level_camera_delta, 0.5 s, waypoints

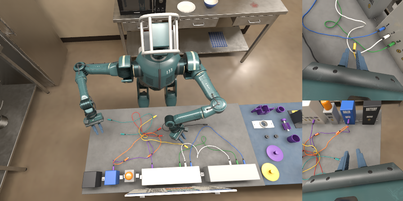R -361 987 270, 22 77 -60, -94 0 -35, 22. L 199 1085 237, 50 78 -39, -60 -1 -80, 22. Base. Camera 1159, -2 89 45, 100 2 0

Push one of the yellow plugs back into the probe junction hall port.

R500500501500500500500 L487513493500490500500 B500500500
